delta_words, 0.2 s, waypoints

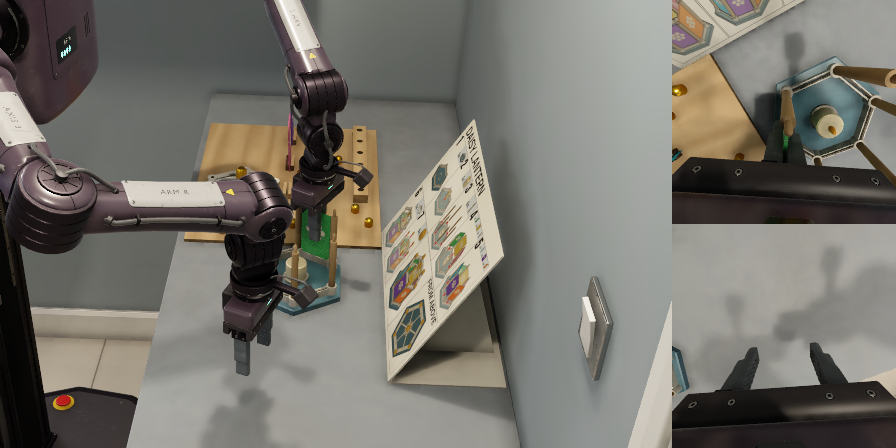R -81 1028 1147, -1 100 0, -37 0 -93, 64. L 10 1047 1498, 0 100 0, -51 0 -86, 2. Base. Camera 1123, 2 57 82, 100 -4 0

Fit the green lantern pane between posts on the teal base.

R right 0 tipaway 0 L down 1 cw 1 open 26 B500500500
